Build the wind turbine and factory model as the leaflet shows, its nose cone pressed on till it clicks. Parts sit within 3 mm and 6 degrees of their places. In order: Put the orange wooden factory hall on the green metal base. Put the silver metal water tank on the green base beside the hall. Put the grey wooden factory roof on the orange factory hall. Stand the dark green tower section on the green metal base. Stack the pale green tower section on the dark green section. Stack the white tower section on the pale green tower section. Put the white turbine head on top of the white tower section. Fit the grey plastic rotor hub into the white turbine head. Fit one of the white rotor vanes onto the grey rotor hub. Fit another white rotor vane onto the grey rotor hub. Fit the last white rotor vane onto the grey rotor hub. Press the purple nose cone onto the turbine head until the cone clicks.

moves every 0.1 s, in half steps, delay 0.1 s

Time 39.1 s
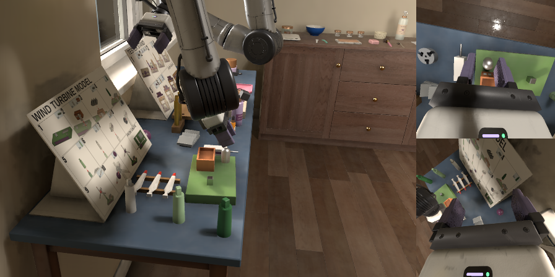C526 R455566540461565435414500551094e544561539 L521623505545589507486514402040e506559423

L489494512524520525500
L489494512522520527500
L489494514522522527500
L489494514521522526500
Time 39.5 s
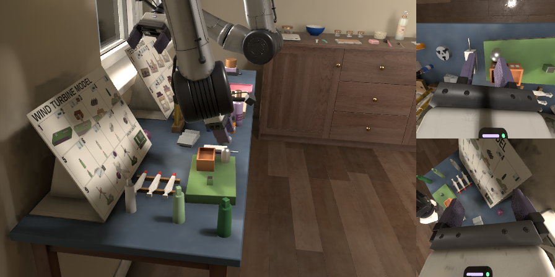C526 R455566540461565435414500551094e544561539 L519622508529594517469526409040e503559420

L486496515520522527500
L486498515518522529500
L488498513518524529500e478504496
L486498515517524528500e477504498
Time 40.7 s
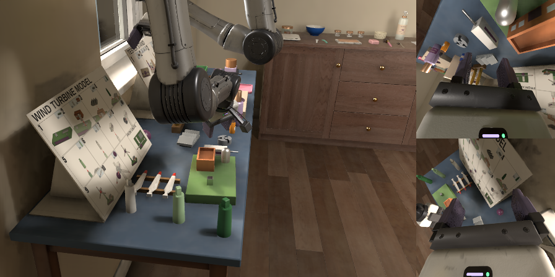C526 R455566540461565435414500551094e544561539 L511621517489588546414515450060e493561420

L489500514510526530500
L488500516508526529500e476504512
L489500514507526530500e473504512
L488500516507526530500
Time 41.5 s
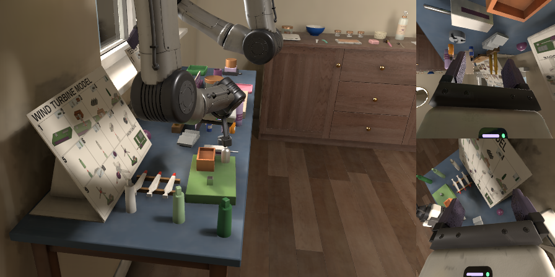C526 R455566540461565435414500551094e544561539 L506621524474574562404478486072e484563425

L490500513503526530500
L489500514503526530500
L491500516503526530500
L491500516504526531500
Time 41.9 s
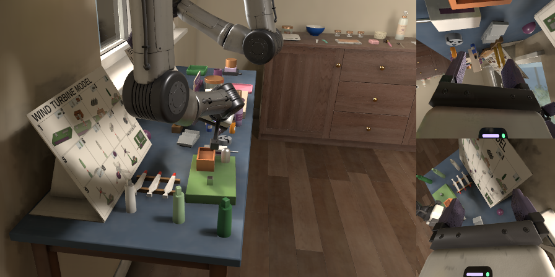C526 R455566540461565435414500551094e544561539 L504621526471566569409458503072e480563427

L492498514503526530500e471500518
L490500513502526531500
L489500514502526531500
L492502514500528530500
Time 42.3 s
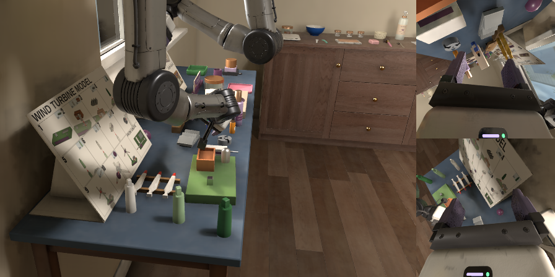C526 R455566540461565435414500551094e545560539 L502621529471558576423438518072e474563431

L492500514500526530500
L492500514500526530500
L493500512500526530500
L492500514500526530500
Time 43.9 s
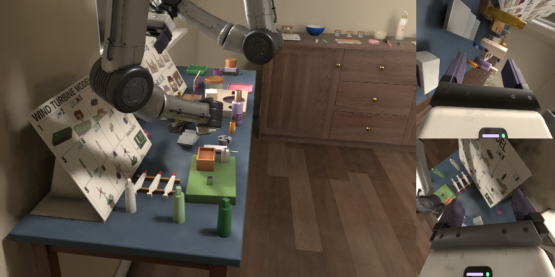C526 R455566540461565435414500551094e544561539 L499621537484545588489411543072e460561441

L492502511499526532500
L494500511499526532500
L494502511497526530500
L493502512497526530500
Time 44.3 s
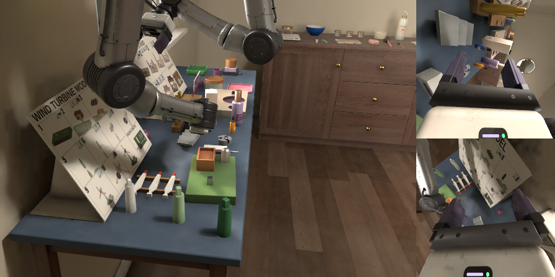C526 R455566540461565435414500551094e544561539 L497622539491543590517412544072e455560445

L493502512497526530500
L493502512497526530500e471486528
L493502512497526530500
L493502512497526530500
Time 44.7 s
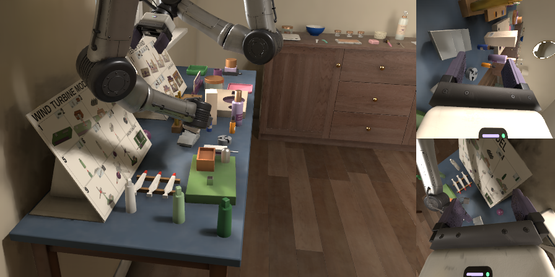C526 R455566540461565435414500551094e545560539 L496622542498543590544419539072e450557450

L494504511496526529500
L494504511496528529500
L492502511494528531500e483492512
L494502511494526531500
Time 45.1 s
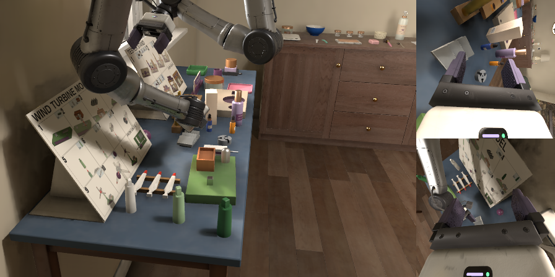C526 R455566540461565435414500551094e545561539 L494623544506546589568433530072e445555454

L496504509496526529500
L492504511497526530500e483488520
L492504511496526529500e485490516
L494506508493526530500e489490514
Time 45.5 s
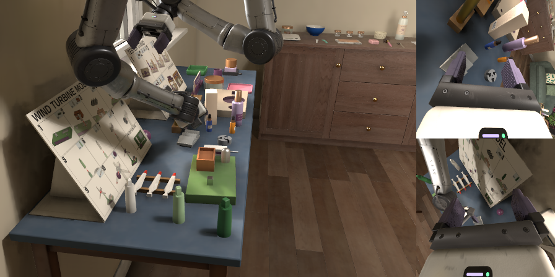C526 R455566541461565435414500551094e544561539 L493623547512550586585451518072e442553458

L493504510493528530500e486486522
L493506510493528530500e486486525
L493508510494526528500e489488524
L494510508493526530500e491488526
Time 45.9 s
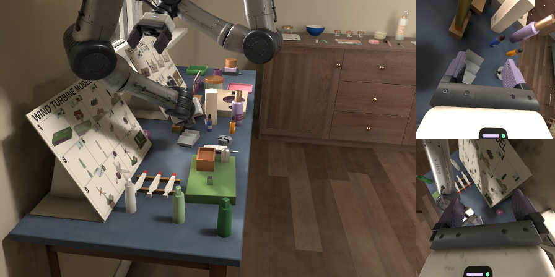C526 R455566540461565435414500551094e545561539 L491625549517558580596471501072e440550462

L494512508493528530500e491486528
L495512506491528528500e492484531
L496514502490526527500e493482532
L499512502490524523500e496484529
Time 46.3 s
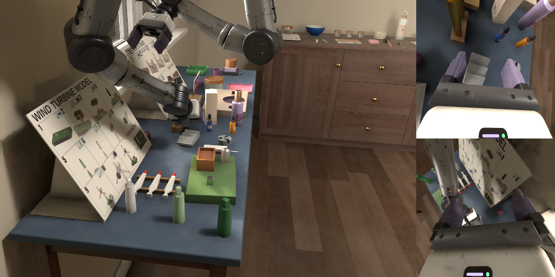C526 R455566540461565435414500551094e544561539 L490627550519565573598490484072e438547469

L499512502491520518500e498488523
Le498492516
L498502499499504504500
hold
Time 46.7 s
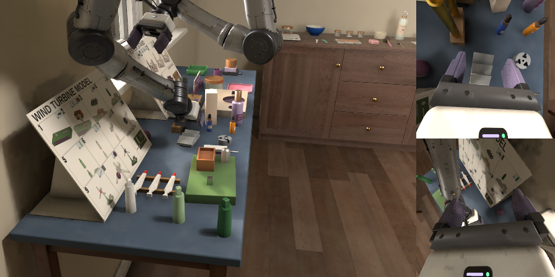C526 R455566540461565435414500551094e544561539 L490629550519571568596500473072e438545472

hold
hold
L502514501e516514489
L500532500e533526480
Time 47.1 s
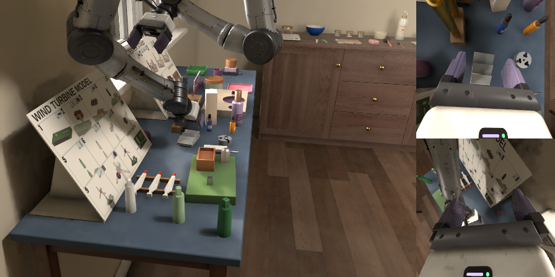C526 R455566540461565435414500551094e544561539 L490629550519571568596500472072e439546471

L501548498e544530481
L498554499e551528488
L500548500e549524491
L501536498e540518493
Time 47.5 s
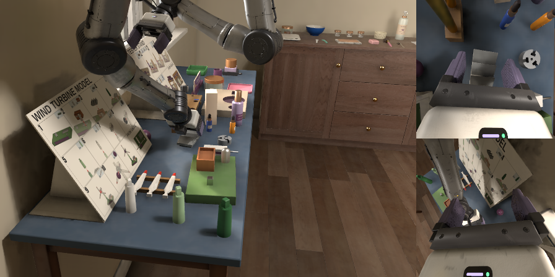C526 R455566540461565435414500551094e544561539 L490639550519571568596500472072e449552468

L501520498
hold
L500500500
hold
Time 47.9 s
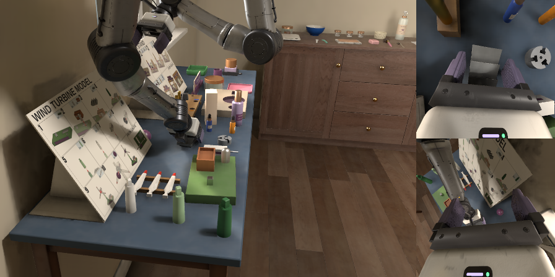C526 R455566540461565435414500551094e544561539 L490643550519571568596500472072e452553468

L498500499500500500471
L500500500
hold
hold
hold
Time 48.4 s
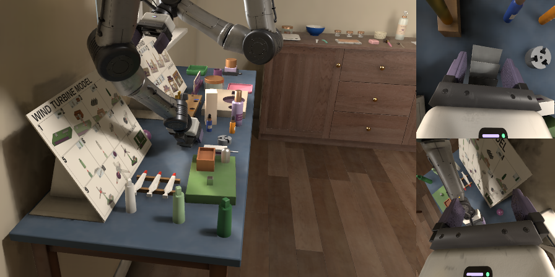C526 R455566540461565435414500551094e544561539 L490643550519571568596500472059e452553468

hold
L500496500500500500490
L500476500500500500490
L500452500500498500490
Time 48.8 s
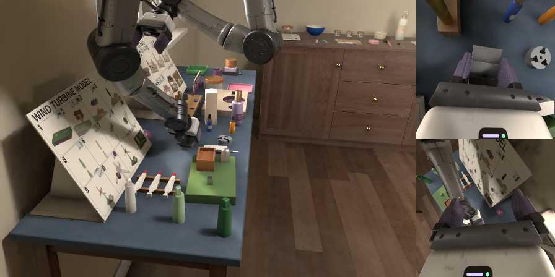C526 R455566540461565435414500551094e544561539 L490642550519571568596500472053e449552468

L500424493
L506408479498498499500e425470484
L513418452498494499500e445488454
L524440428500488500500
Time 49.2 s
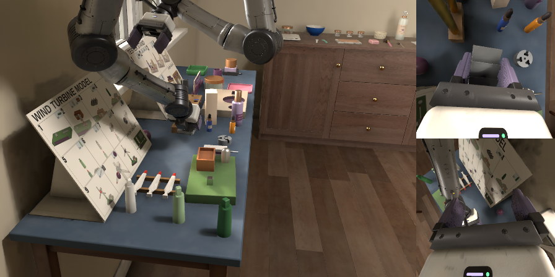C526 R455566541461565435414500551094e545560539 L491626547518571568597500474053e435547464

L533464405502486501500
L536478395500484500500
L535486389500484500500
L535488389501486498500
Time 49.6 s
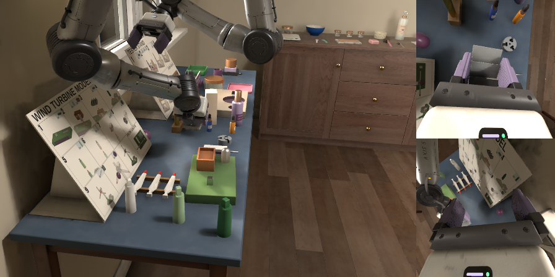C526 R455566540461565435414501551094e545560539 L497618527511571569599500484053e435552446

L534490391503486500500e538526379
L532494397502486501500e547520380
L527508420500488500500
L516520452500492500500
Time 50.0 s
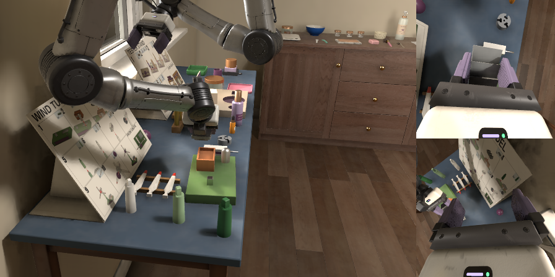C526 R455566540461565435414501551094e544560539 L504617505504571571600500494053e443555424

L506524479
L503518492
L500514497
L500510500
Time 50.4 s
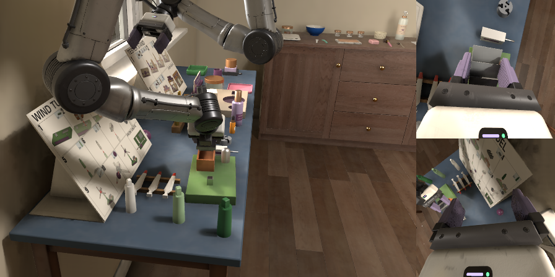C526 R455566540461565435414500551094e545560539 L505621501502571571600500496053e445556422

L500508500
hold
hold
L500500500
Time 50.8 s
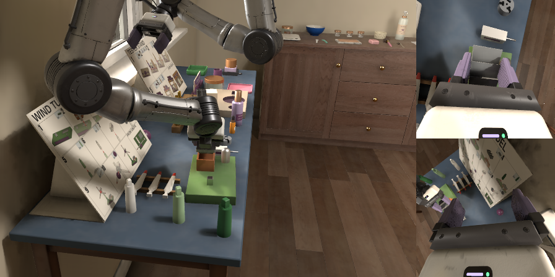C526 R455566540461565435414500551094e545560539 L505622501502571571600500496053e446556422

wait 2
L500510500
L500518500500498500500
L500518500
L500514500
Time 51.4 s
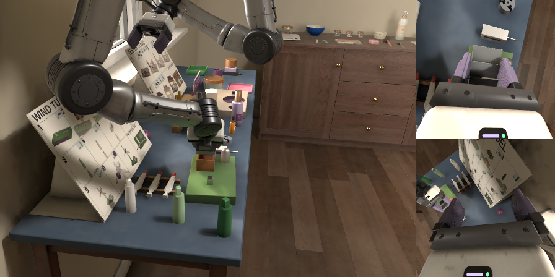C526 R455566540461565435414500551094e545560539 L505625501502571571600500497053e447557422

L500510500
L501510498
L501508498
L500508500
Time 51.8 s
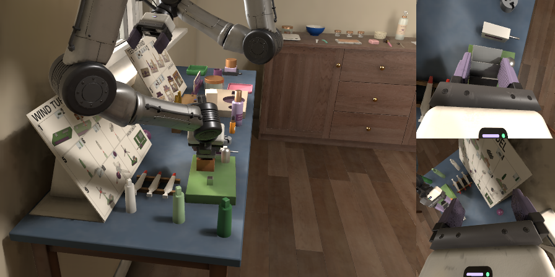C526 R455566540461565435414500551094e545560539 L505627501502571571600500497053e448557422

L500508500
L500506500
L500504500
hold
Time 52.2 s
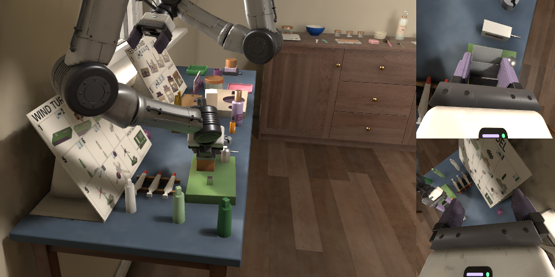C526 R455566540461565435414500551094e545560539 L505628501502571571600500497053e449557422

L500502500
hold
L500502500500500500515
hold
L500500500
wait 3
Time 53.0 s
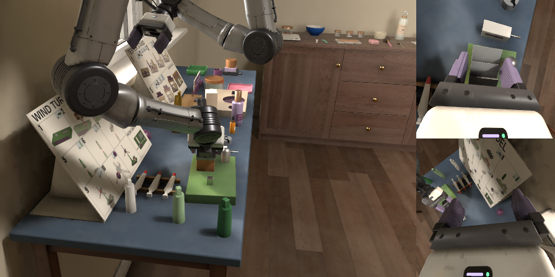C526 R455566540461565435414500551094e545560539 L505628501502571571600500497068e449557422

hold
hold
L500476500
L500456500500498497500
L500454500498490486500
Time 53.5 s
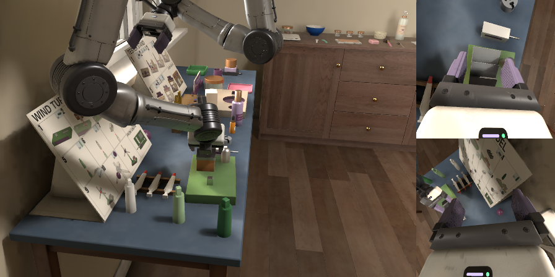C526 R455566540461565435414500551094e545560539 L505624501502571571600499498068e447557421

L500464500498482476500
L501472498497476470500
L501476496496474469500
L503480490493474470500
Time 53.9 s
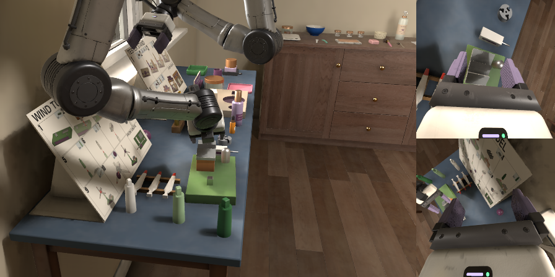C526 R455566540461565435414500551094e545560539 L505617500505572569597480513068e447556416

L504482488492474471500
L503486482492474471500
L504490481492474471500
L504494478489474472500
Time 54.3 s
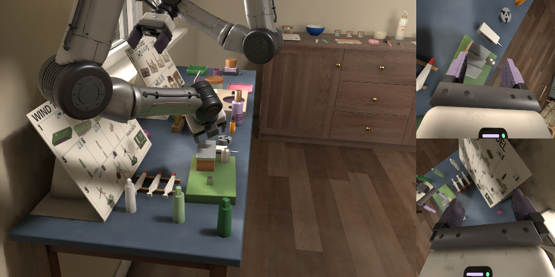C526 R455566540461565435414500551094e545560539 L506614497508575566587462533068e449555410

L504496478488472473482
L505498476486472475500
L506500475486472475500
L505500476486472475500
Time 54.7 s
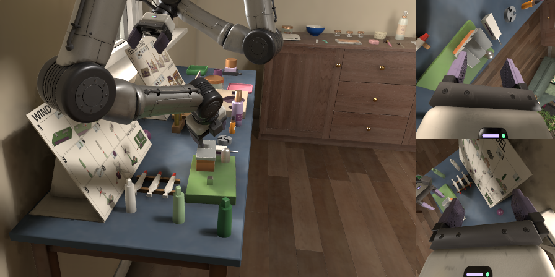C526 R455566540461565435414500551094e545560539 L507614492510579560570451553065e452554405

L504502475486472475500e510496477
L505500476486472475500e510496480
L505500476487472478500
L505500476487470478500
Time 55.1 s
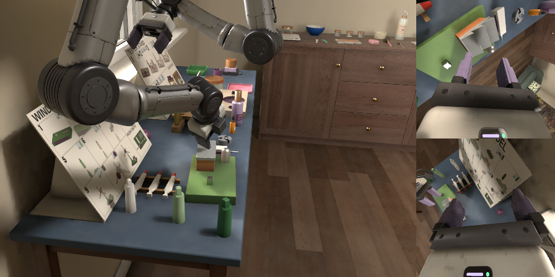C526 R455566540461565435414500551094e544561539 L508614487512583555548447570050e454553400

L505500476485470476500
L505500476484470478500
L505500476484470478500
L506502475486470479500
